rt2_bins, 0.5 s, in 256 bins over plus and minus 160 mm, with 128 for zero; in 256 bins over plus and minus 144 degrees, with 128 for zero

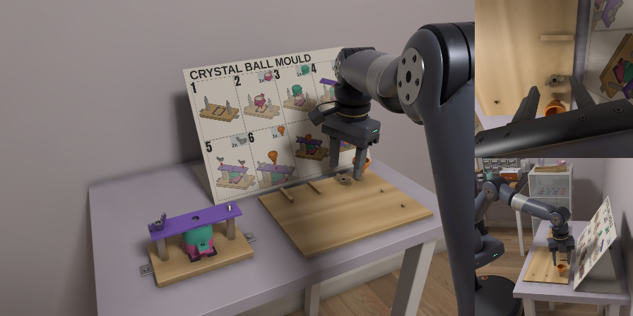R 663 133 52, 2 0 -100, 63 77 1, 52. Camera -54 190 450, 85 22 -47, 23 -97 -5

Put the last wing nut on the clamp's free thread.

0 128 129 111 128 128 129 134
